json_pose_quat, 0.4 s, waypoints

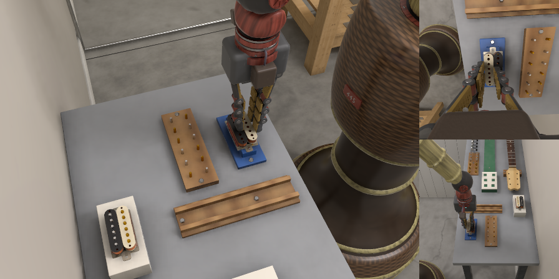R 498 48 61, 0 0 -100, 100 -10 0, 17. Camera 751 464 644, -24 -55 -80, -92 40 0
{"arm": {"position": [0.498, 0.048, 0.061], "rotation": [0.002, 0.742, 0.671, 0.000], "gripper": 0.017}}

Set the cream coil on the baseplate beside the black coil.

{"arm": {"position": [0.498, 0.049, 0.060], "rotation": [-0.001, 0.741, 0.672, -0.002], "gripper": 0.032}}
